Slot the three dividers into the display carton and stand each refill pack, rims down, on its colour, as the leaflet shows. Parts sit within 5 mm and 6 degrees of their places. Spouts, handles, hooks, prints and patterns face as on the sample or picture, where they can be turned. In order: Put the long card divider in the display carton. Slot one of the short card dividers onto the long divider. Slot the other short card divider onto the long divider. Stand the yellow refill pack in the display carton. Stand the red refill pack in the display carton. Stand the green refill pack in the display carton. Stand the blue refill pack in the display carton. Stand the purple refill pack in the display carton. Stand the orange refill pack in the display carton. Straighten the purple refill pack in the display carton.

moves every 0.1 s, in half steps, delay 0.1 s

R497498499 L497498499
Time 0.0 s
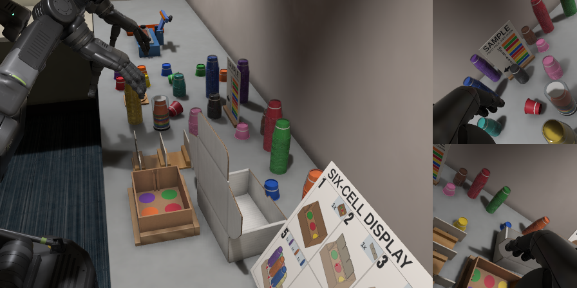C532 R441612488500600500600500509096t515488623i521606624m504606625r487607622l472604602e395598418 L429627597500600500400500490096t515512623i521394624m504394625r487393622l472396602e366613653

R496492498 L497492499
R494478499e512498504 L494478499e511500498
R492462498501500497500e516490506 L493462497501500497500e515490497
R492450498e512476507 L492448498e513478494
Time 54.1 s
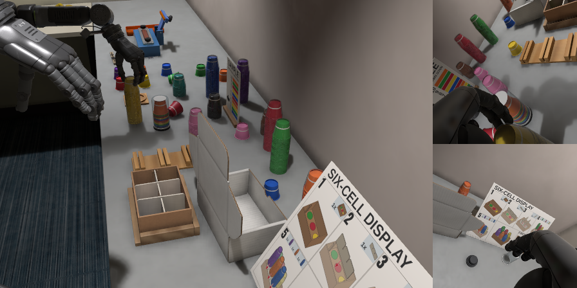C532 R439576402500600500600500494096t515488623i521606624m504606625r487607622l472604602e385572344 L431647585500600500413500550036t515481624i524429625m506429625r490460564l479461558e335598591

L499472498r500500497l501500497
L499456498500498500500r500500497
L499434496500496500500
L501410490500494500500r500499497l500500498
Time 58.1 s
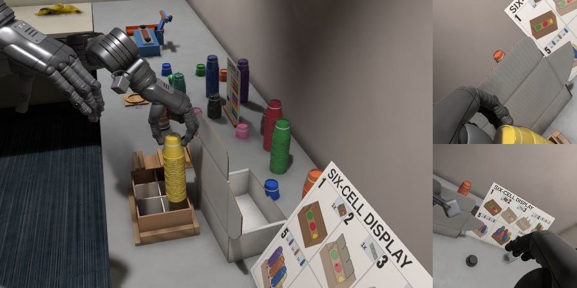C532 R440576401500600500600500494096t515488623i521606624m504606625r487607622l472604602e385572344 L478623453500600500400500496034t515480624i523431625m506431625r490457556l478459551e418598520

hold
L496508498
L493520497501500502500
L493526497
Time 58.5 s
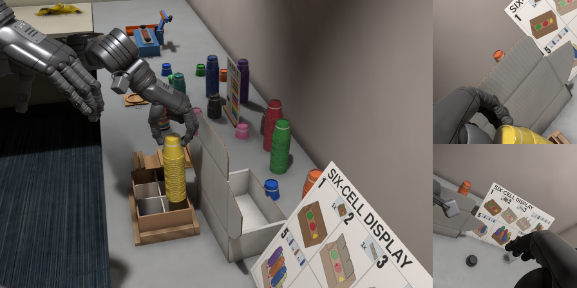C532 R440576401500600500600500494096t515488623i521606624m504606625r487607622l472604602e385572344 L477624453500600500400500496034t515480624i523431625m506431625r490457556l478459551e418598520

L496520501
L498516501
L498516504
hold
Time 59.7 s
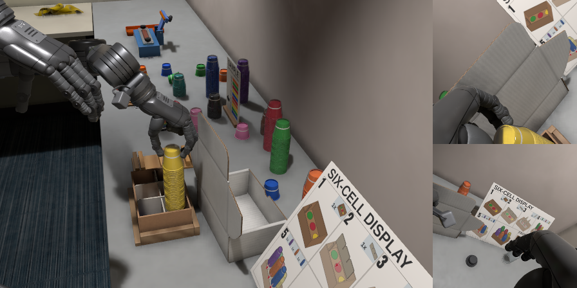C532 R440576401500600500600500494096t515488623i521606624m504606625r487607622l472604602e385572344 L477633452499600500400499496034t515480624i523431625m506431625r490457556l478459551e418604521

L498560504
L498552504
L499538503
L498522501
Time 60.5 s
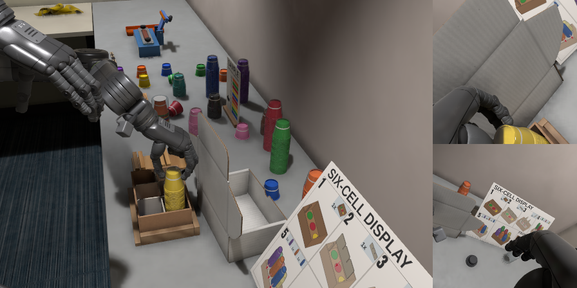C532 R440576401500600500600500494096t515488623i521606624m504606625r487607622l472604602e385572344 L477646452499600500400499496034t515480624i523431625m506431625r490457556l478459551e418610522

L498496501t500496500i500501500m500502500
L498492501t501500500i500501500m500501500
L498480501t500501500i500499500m500499500
L498466501t500501500i500498500m500498500
L498444504t500502500i500497500m500497500
L494424506t500503500i500495500m500495500r500501501l500500501
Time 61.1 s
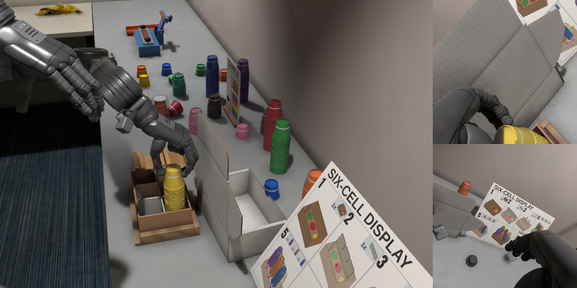C532 R440576401500600500600500494096t515488623i521606624m504606625r487607622l472604602e385572344 L477643452499600500400499496037t515482624i523430625m506430625r490457556l478459551e418608522

L488400518t500508500i500490500m500489500r500502504l500501503e500446507
L477392534t500512500i500486500m500485500r500501503l501503504e495442525
L462412566t500509500r500501506l501501505
L448444592500498500500t500504500r500501505l500500503
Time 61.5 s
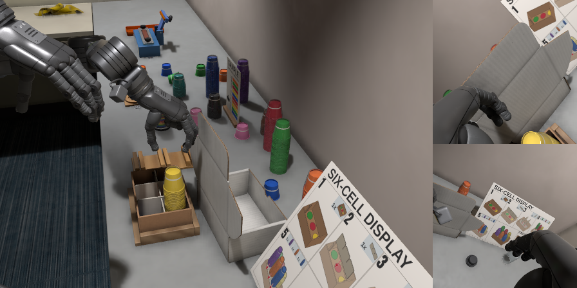C532 R440576401500600500600500494096t515488623i521606624m504606625r487607622l472604602e385572344 L474623457499600500400499496061t515492625i523416625m506415626r490459559l478461554e417597527

L452484611i500498500r500500504l501501502
L464506623r500500502l500500502
L489522628r500500502e453522606
L512524626500498500500l500500502e449520596
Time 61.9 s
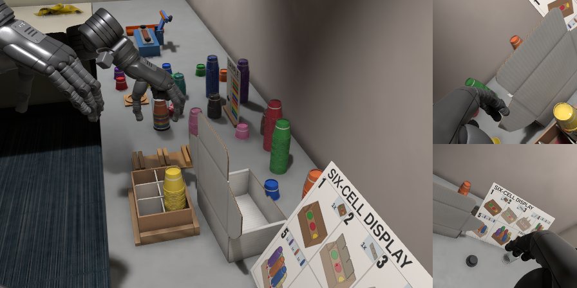C532 R439576401500600500600500494096t515488623i521606624m504606625r487607622l472604602e385572344 L467619475500600500400500495066t515494624i524413625m506412626r490459564l479461558e412599542

L533524622e453518577
L544522617e457518562
L555522615
L559522614
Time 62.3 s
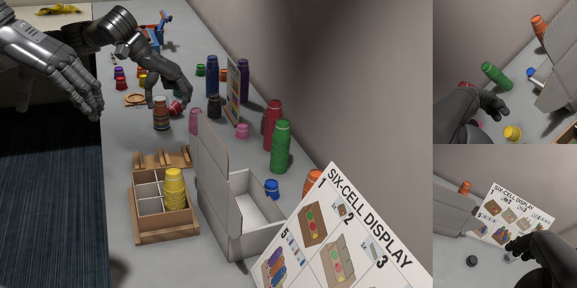C532 R440576401500600500600500494096t515488623i521606624m504606625r487607622l472604602e385572344 L473625502499600500400499494066t515494625i524413625m506412626r490459566l478461559e401603560

L561522610
L561520610501498497500
L563520609
L560520609
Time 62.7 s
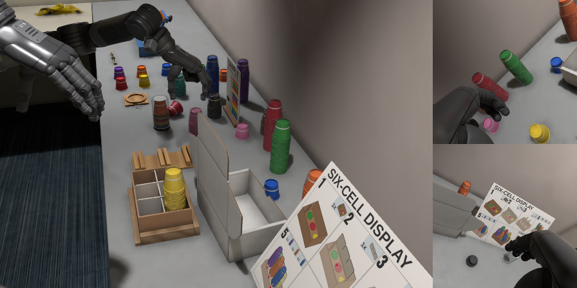C532 R440576402500600500600500494096t515488623i521606624m504606625r487607622l472604602e385572344 L484629522499600500400499494066t515494625i524413625m506412626r490459566l478461559e398605564

L552518593e502500496
L544514577e507494493
L531508554
L519504536
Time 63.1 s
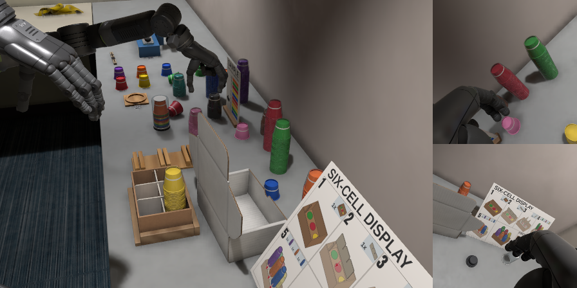C532 R440576402500600500600500494096t515488623i521606624m504606625r487607622l472604602e385572344 L496634542500600500400500494066t515494625i524413625m506412626r490459566l478461559e399605563

L510498515
L502498503500498500500
hold
hold
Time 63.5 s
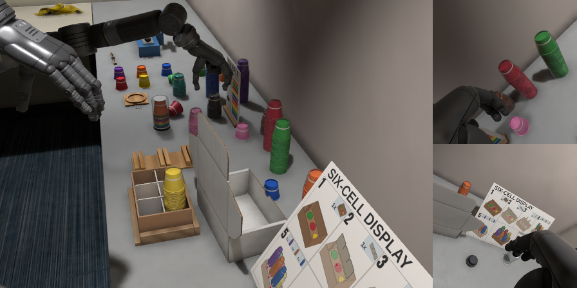C532 R440576402500600500600500494096t515488623i521606624m504606625r487607622l472604602e385572344 L498634546500600500400500493066t515494625i524413625m506412626r490459566l478461559e400605562

hold
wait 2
L497496495
hold
hold
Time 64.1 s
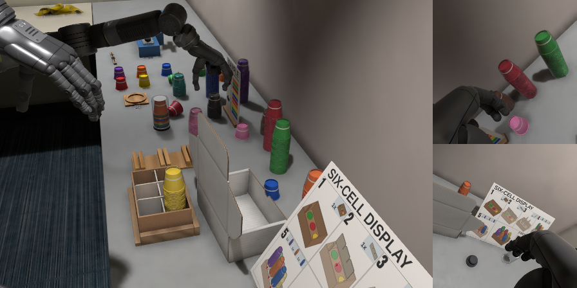C532 R440576402500600500600500494096t515488623i521606624m504606625r487607622l472604602e385572344 L498634545500600500400500493066t515494625i524413625m506412626r490459566l478461559e400605562

hold
B501502498
B503510492
B507522482
B512535472
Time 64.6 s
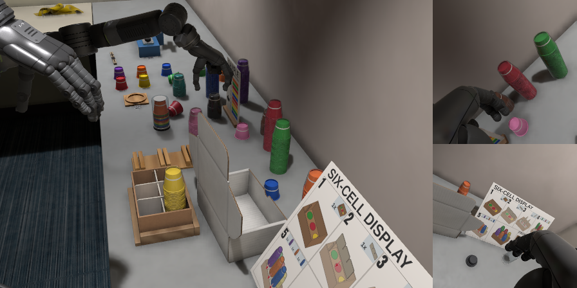C532 R439576401500600500600500493096t515488623i521606624m504606625r487607622l472604602e384572347 L500634544500600500400500494066t515494625i524413625m506412626r490459566l478461559e404605564

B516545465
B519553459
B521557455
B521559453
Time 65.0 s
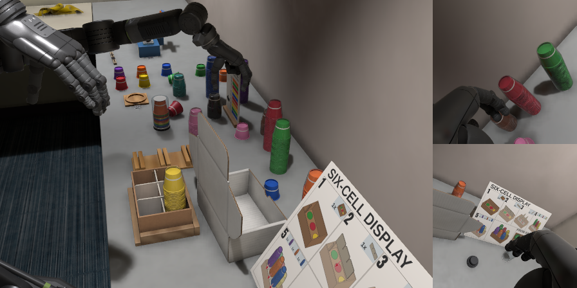C532 R442576409500600500599500484096t515488623i521606624m504606625r487607622l472604602e382571357 L514634545500600500400500503066t515494625i524413625m506412626r490459566l478461559e419605572

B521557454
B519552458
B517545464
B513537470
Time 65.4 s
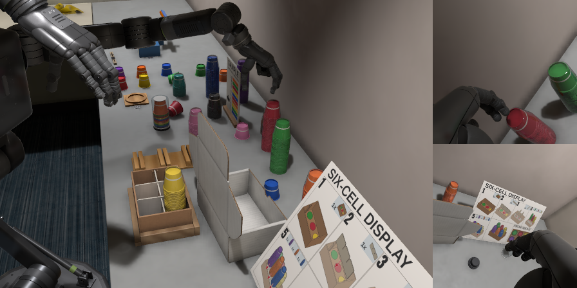C532 R446576418500600500595500470096t515488623i521606624m504606625r487607622l472604602e378572377 L538635543499600500402499517066t515494625i524413625m506412626r490459566l478461559e449605583

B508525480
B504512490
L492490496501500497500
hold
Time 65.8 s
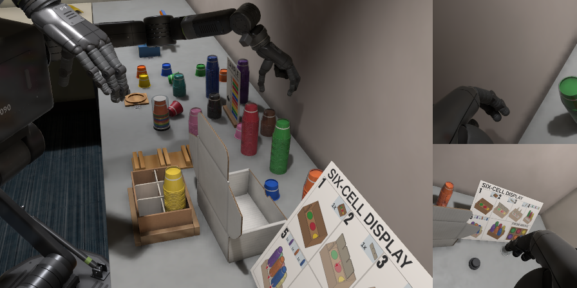C532 R448576421500600500594500465096t515488623i521606624m504606625r487607622l472604602e377572381 L546635541499600500403499523066t515494625i524413625m506412626r490459566l478461559e457605585

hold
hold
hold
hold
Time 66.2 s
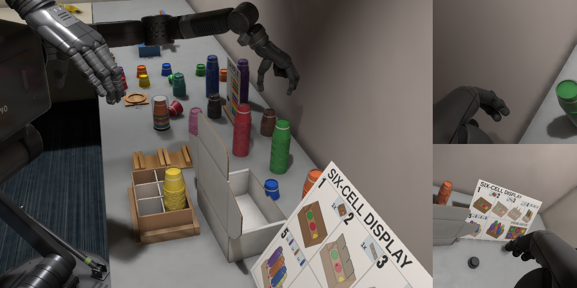C532 R447576419500600500594500465096t515488623i521606624m504606625r487607622l472604602e378572381 L545634540500600500403500523066t515494625i524413625m506412626r490459566l478461559e457605585

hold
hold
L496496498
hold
